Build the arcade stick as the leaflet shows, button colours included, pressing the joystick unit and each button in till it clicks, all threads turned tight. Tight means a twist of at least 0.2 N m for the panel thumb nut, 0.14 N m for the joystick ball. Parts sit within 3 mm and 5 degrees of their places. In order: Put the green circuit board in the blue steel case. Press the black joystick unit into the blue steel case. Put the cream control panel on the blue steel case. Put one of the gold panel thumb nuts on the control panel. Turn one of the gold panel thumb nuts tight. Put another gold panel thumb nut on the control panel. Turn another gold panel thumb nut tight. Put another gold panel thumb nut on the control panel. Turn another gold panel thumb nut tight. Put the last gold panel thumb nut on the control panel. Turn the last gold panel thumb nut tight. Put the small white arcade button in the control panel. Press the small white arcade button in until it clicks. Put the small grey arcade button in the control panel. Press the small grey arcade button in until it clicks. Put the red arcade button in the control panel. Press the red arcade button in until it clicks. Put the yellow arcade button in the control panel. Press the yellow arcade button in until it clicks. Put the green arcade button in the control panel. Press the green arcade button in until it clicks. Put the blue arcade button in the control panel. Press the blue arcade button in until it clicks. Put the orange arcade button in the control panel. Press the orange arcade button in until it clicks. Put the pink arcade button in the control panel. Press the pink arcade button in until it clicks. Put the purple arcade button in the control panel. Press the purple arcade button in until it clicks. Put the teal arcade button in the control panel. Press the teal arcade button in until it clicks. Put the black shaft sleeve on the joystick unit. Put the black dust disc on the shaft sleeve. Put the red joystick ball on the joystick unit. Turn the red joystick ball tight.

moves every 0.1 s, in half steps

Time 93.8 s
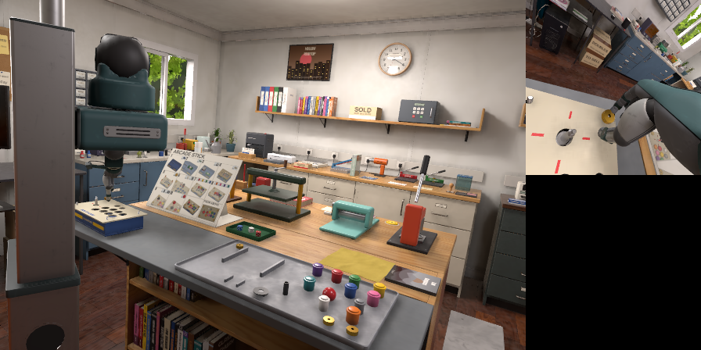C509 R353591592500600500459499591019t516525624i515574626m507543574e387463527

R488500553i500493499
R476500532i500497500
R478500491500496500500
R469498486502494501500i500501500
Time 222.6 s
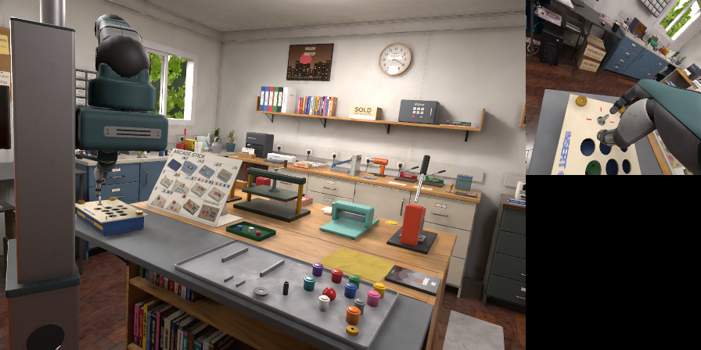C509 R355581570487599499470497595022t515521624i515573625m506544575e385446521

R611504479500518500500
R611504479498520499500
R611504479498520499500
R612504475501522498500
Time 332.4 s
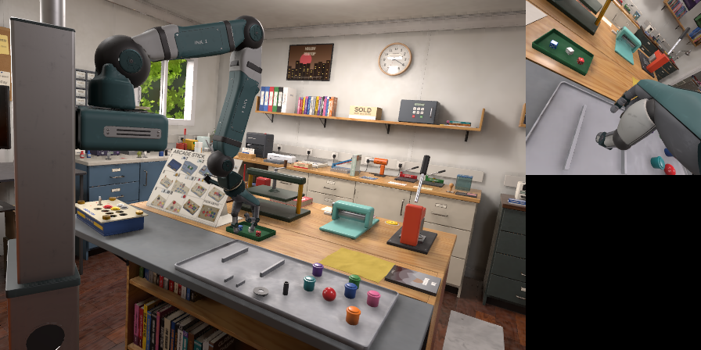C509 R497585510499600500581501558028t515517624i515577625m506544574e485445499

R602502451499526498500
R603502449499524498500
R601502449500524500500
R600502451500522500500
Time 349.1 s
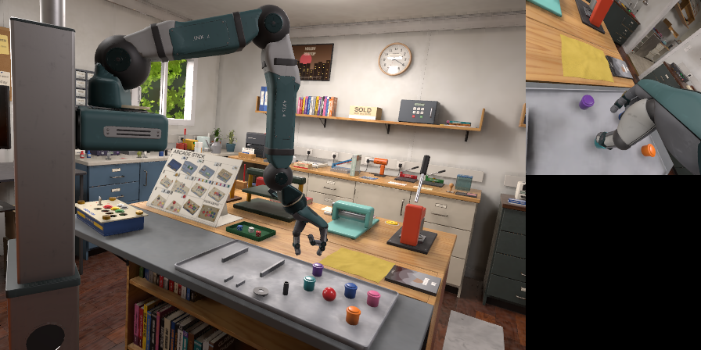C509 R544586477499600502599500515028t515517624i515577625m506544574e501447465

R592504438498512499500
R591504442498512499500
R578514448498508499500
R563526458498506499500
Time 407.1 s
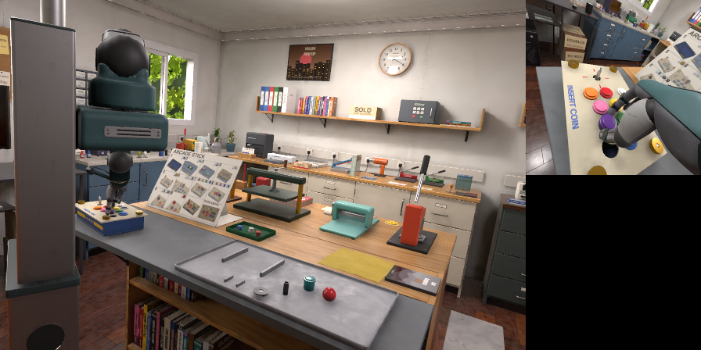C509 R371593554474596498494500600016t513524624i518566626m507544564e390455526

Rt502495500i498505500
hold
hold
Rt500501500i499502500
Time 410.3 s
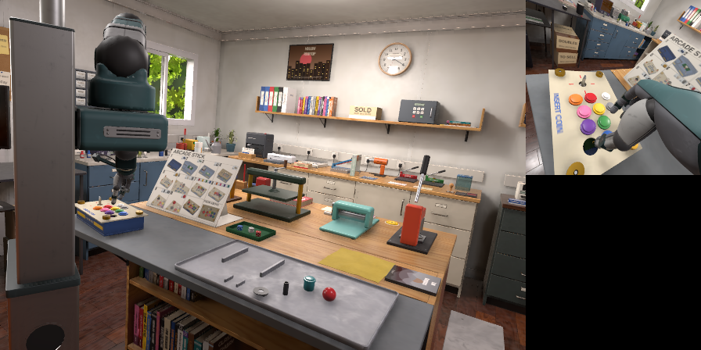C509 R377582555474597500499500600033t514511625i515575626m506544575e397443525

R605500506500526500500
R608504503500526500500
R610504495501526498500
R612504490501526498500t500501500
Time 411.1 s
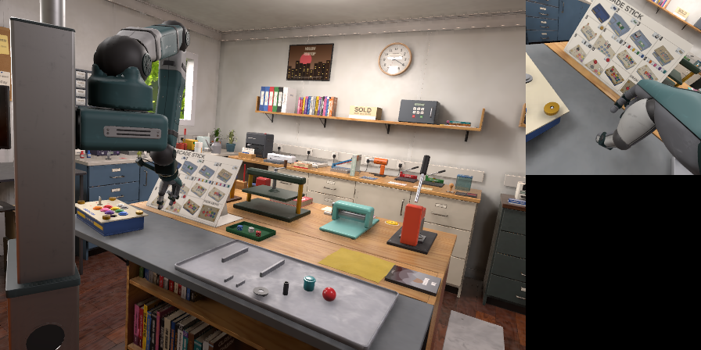C509 R425582550478597510540500592029t515517624i515577625m506544575e429445529

R597504448499524496500
R593504440498524493500
R592504438498524493500
R590504435497524495500
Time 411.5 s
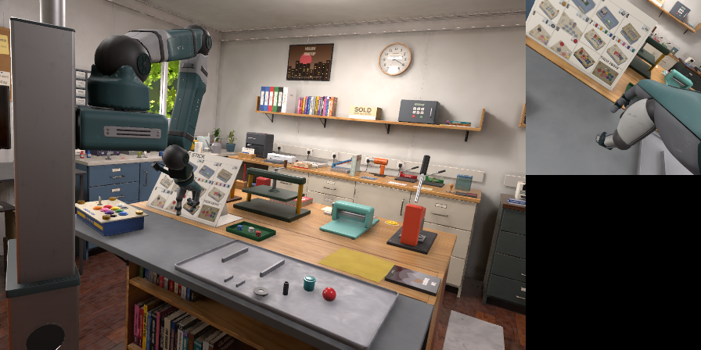C509 R444583538483598512555499583029t515517624i515577625m506544575e447447526

R588504435495526494500
R588504435495528494500
R589504433495528494500
R589504433495528494500
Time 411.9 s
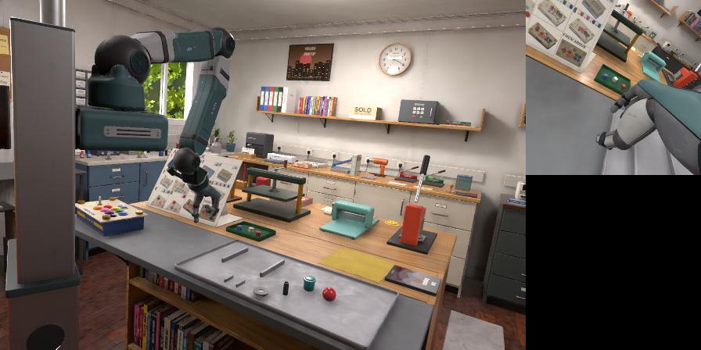C509 R463584525489599512571499571029t515517624i515577625m506544575e466449518

R589504433495530494500
R589504433495530496500
R589504433495528496500
R588504435495526496500
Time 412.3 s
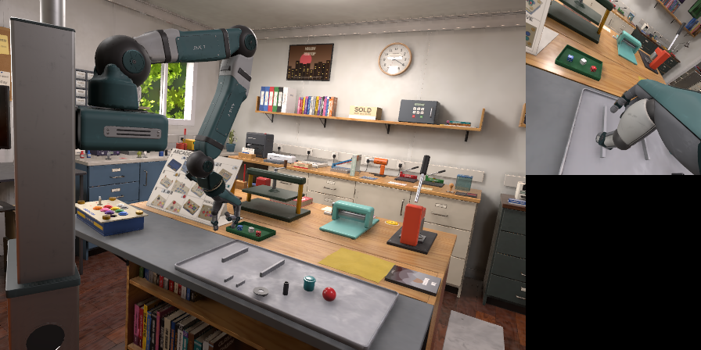C509 R481585511494599511584499554029t515517624i515577625m506544575e482449504

R589502433495526496500
R590502431495526496500
R590502431494524498500
R587504432494522498500
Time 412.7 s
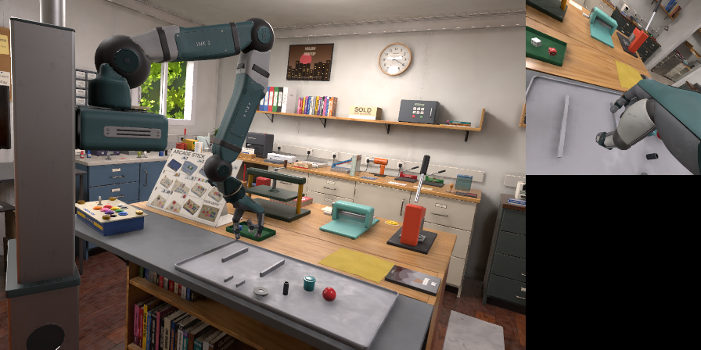C509 R500586497497600508593499537029t515517624i515577625m506544575e493448488

R587502432494522498500
R588502430494520498500
R588502430494518498500
R587504432494516498500
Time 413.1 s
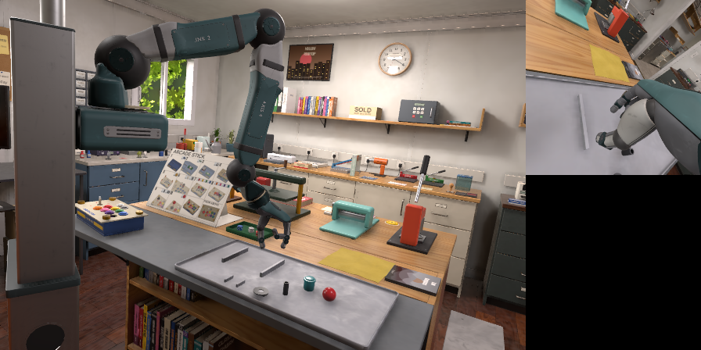C509 R519586484499600505597500522029t515517624i515577625m506544575e499446473

R587504434494514498500
R582506435494512500500
R572514442496510501500
R558526453496508499500
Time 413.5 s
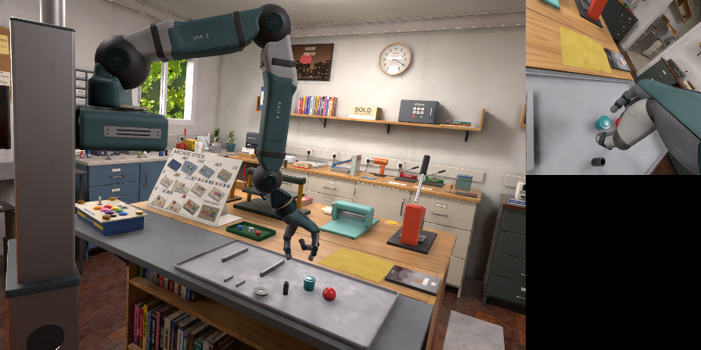C509 R536588471499600501599501513029t515517624i515577625m506544575e502448462

R534536469
R516538482498502499500
R507526492
hold
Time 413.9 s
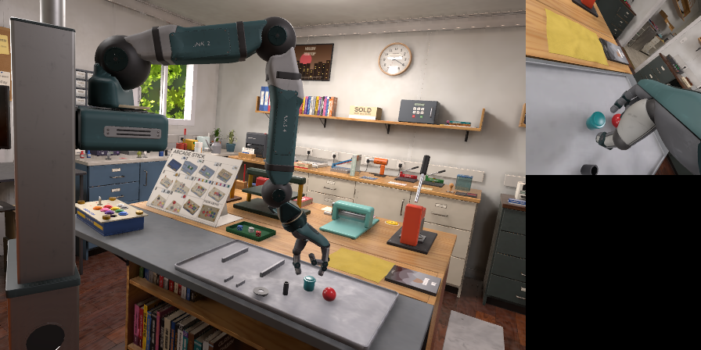C509 R542595466499600500599501511028t515517624i515577625m506544575e504455459

hold
hold
R503504505508510500500
R506508508515520500500
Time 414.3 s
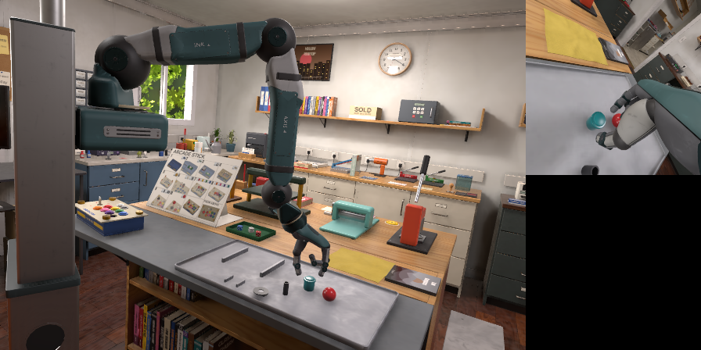C509 R542596466499600500600500510028t515517624i515577625m506544575e504456459

R505512510517522499500
R505516510515520498500t500505500i500495500
R503522505508512500500
R501524502i500495500
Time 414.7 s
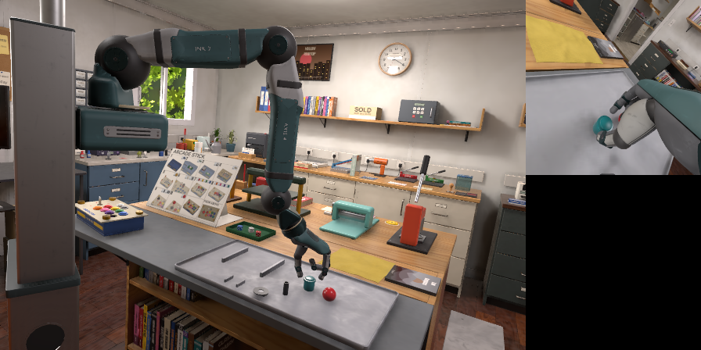C509 R543599469500599512600500495025t515519624i515574625m506544574e505460459

R500516500t500504500i500495500
Rt500504500i500495500
Ri500495500
R500498500500500500500t500504500i500497500
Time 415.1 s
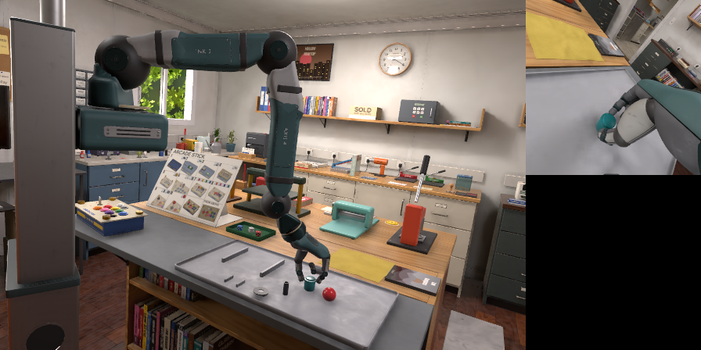C509 R543601469500599513600501494018t515523624i515569626m506544574e506462459

Rt500503499i500496499
R500500500t500507499i500493498m500500497
Rt500510498i501489497
Rm500500497
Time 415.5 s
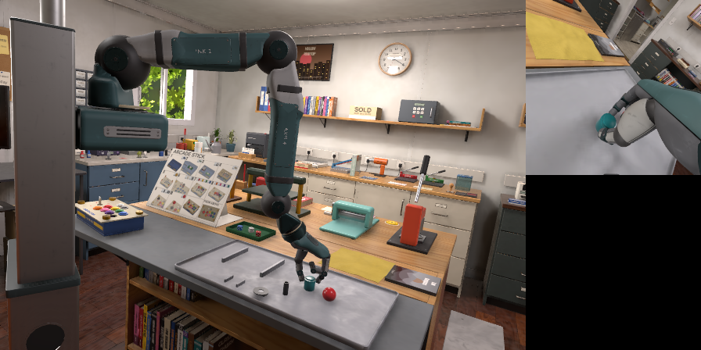C509 R543601469500599513600501494016t515524624i515567625m506544572e506462459

Rt501511498i502489498m500500497
Rm500500497
R500496500m500500497
R500480500
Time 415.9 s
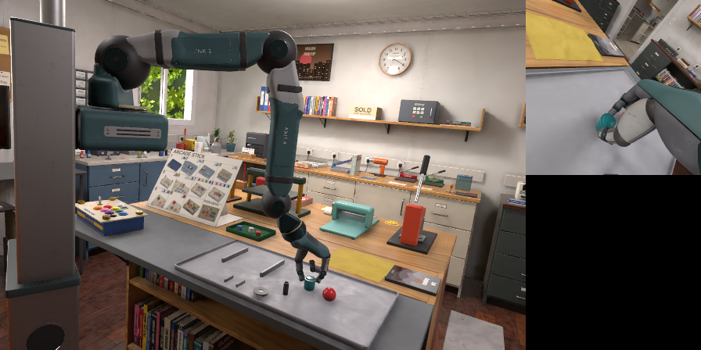C509 R543601469500599513600501494016t515524624i516567626m506544568e505461459

R499458502m500500497
R494434505
R484420510500498500500
R460428530500492500500m500500497
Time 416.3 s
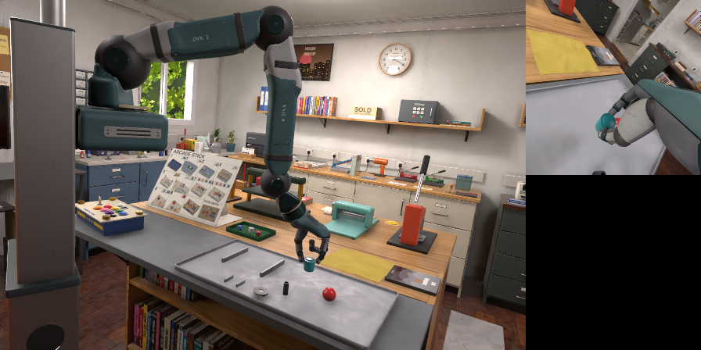C509 R540586471500599513600500496016t515524624i516567626m506544566e502449460

R438448548500486500500
R423472561500482500500
R415490566500480500500m500501499
R413496568500478500500
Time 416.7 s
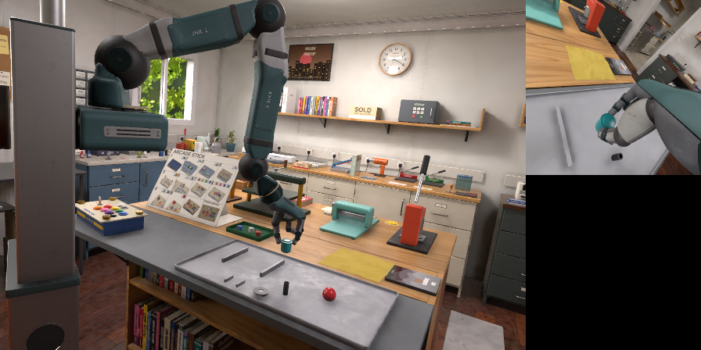C509 R523581483499599513600500510016t515524624i516567626m506544563e498441469

R413496568500476500500
R410498569499474502500
R410498571499472502500
R412498572502472501500
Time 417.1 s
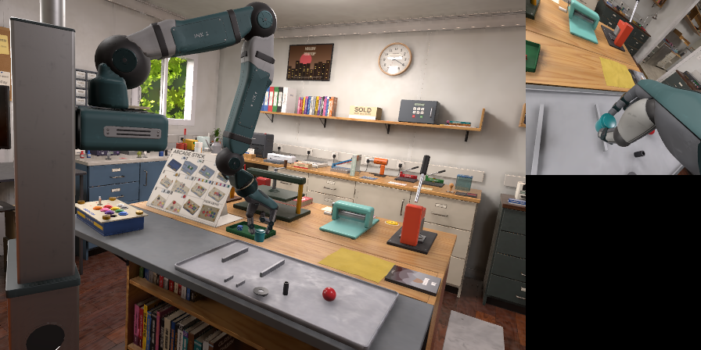C509 R505580497496599512596500529017t515524624i516567626m506545563e493441482

R412496570502470501500
R410496569499468502500
R410496569500466500500
R410498569502466501500
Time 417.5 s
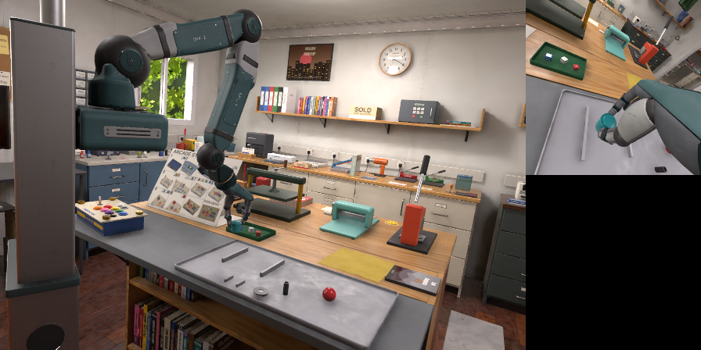C509 R486579510494599510586500551017t515524624i516567626m506545563e483441498

R410498571501466502500
R410496571501464502500
R410496571502464501500
R408496571502464501500
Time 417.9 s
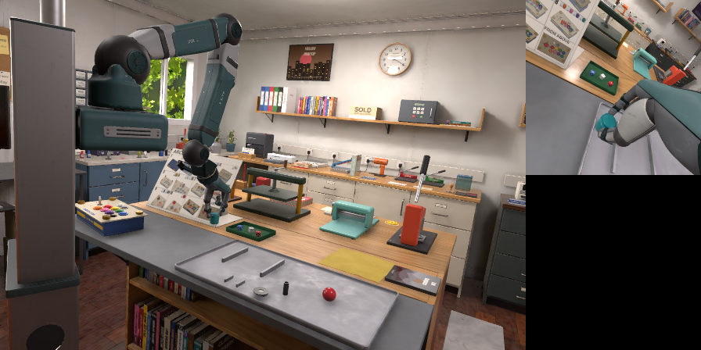C509 R467578524491599509570500572017t515524624i516567626m506545563e469441512

R408496571502464501500
R408496569502466501500
R408496569499466502500
R407496568499466502500
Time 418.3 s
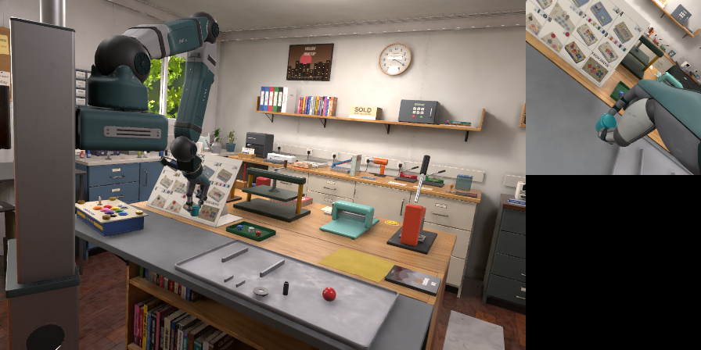C509 R451578537489599506552500586017t515524624i516567626m506545563e451439522

R405496566502468501500
R402496556502468501500
R396496548499470502500
R391494536499470502500
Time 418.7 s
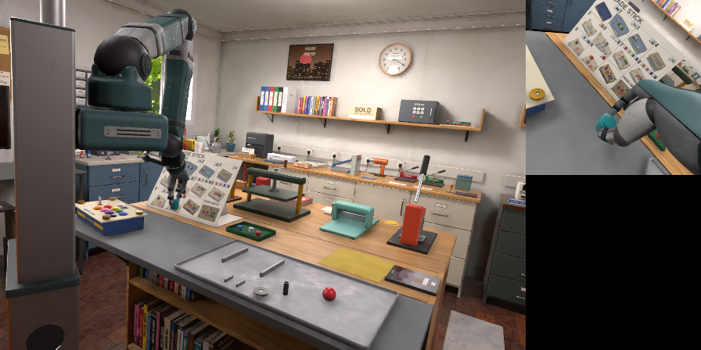C509 R430577548488599504530500595017t515524624i516567626m506545563e433437525

R390494526502470501500
R388496512502470501500
R386496503500470500500
R387494495500470500500
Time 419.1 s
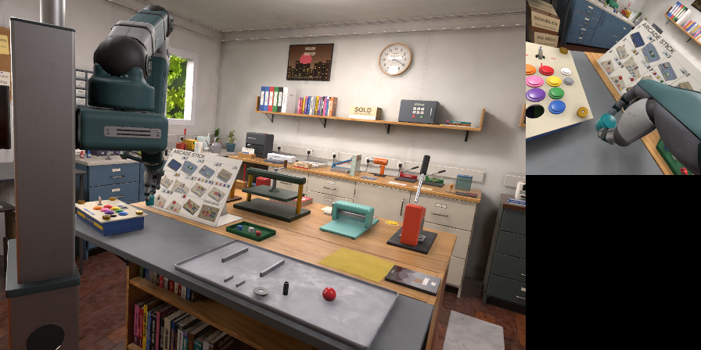C509 R405576551488599501505500600017t515524624i516567626m506545563e415436525

R387494487500470500500
R392498484499472502500
R400504485499474502500
R418518488500478500500
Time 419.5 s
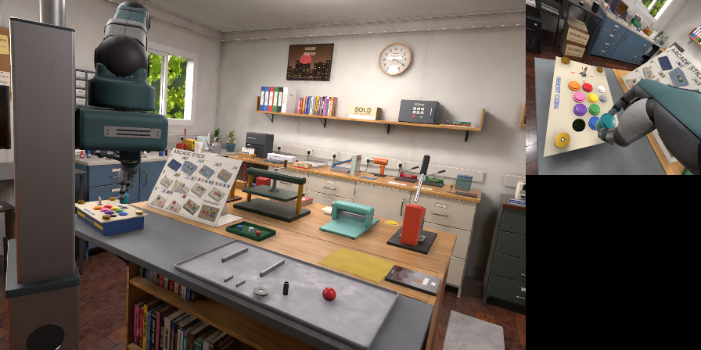C509 R383576548488599498484500599017t515524624i516567626m506545563e399436522

R440530490502484501500
R464538493501492502500t502511497i500490497
R482538497
R492524500
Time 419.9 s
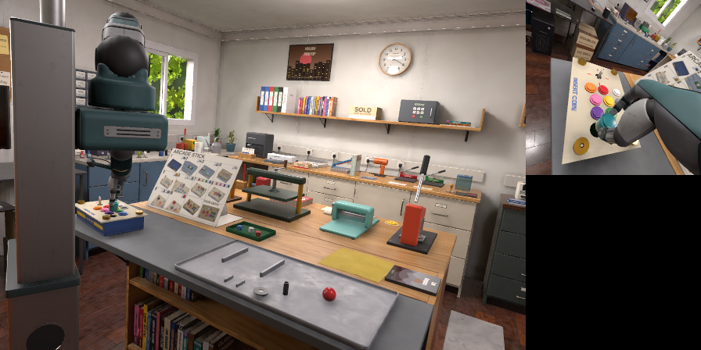C509 R377584547487599498479500598016t516525624i515567625m506545563e392443523

R496508499500500500500
hold
R501500498
R501500498500500500500
hold
R500502500
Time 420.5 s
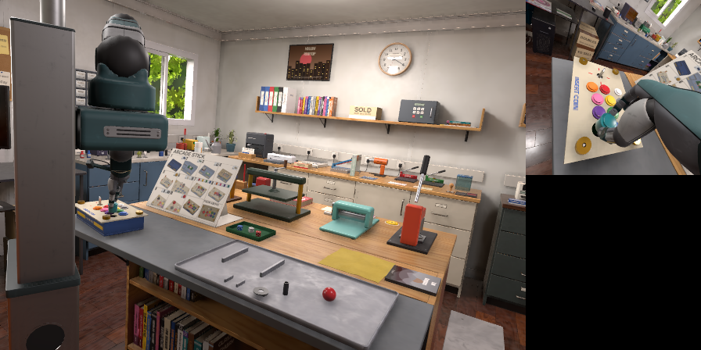C509 R376584547487599498478500598016t517525624i515567625m506545563e392445524

R502508501t499510498
R502514499
R501514498
R500514500
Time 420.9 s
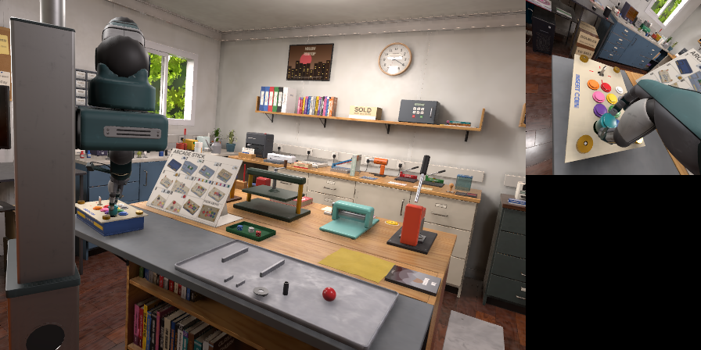C509 R377587547487599498479500598017t516524624i515567625m506545563e392447525

R500514500
R500510500
R500504500
hold
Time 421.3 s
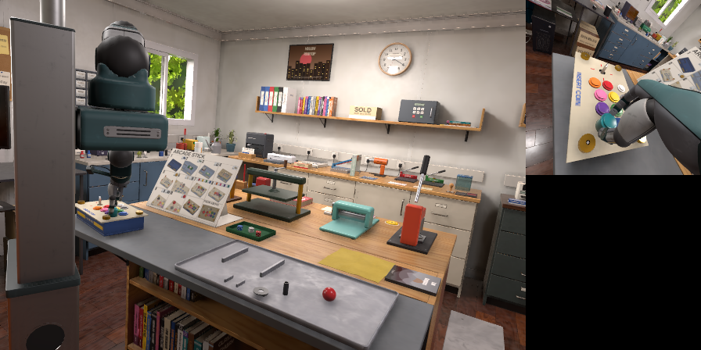C509 R377589547487599498479500598017t515524624i515567625m506545563e391449525

hold
R500506500t501520495i503480494m500500501
R500514500t503532488i506468487
R500514500t503538484i507463482
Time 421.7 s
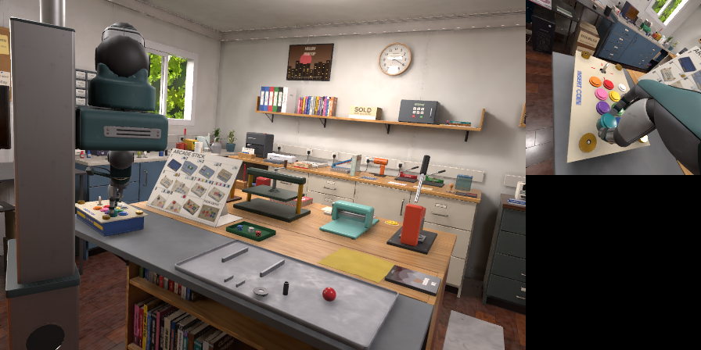C509 R377591547487599498479500598015t516525624i515567625m507545564e391451526

R500510500t502529490i505471489
Rt501510498i502490498
Rt501498500i499501500
R500500500t502496500i496504500
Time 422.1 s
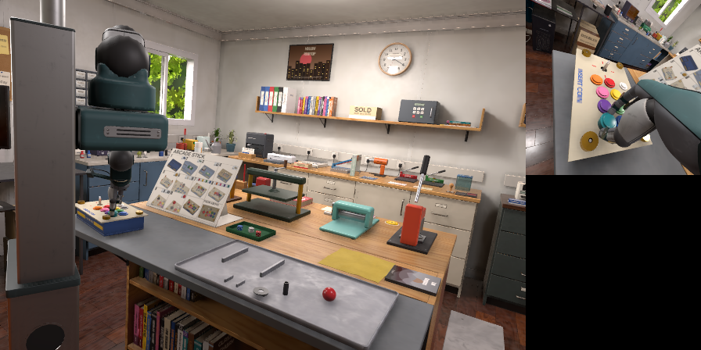C509 R377592547487599498479500598017t515524624i517568626m506545564e391452526

Rt501496500i498504500
Rt500497500
Ri499502499
Ri499502499
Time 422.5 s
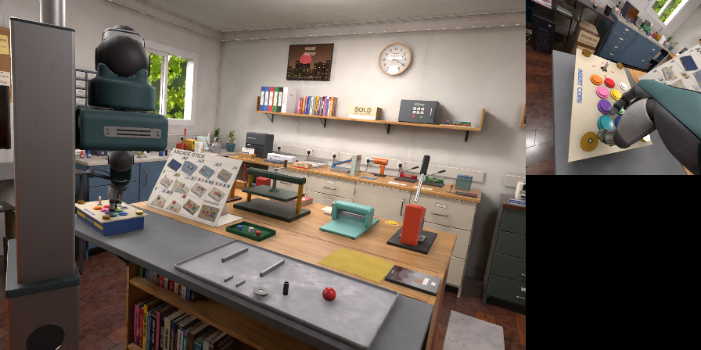C509 R377592547487599498479499598021t516522624i515571626m506545564e391452526

Rt500497500
hold
Ri500500501
Rt500497500
Ri500499500
R501498498t500496501
R501496498t500501501i501498500m500499510
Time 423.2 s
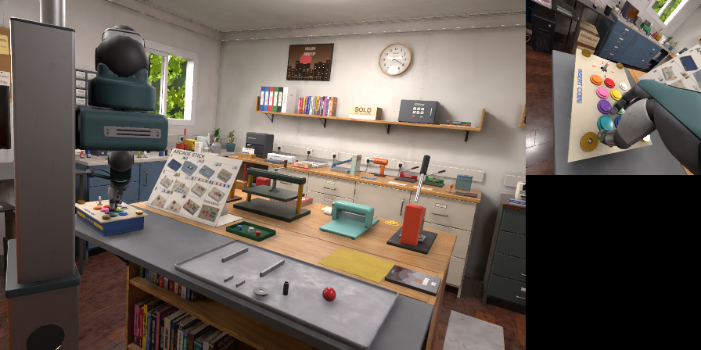C509 R377592547487599498479499598022t515521624i515571625m506545564e391452526

R501494498t500506500i501491499m500499509
R501492498t501517496i503481495m500499505
R500492500t502529491i504471490m500500497
R499492502t504534486i506468485m500500497
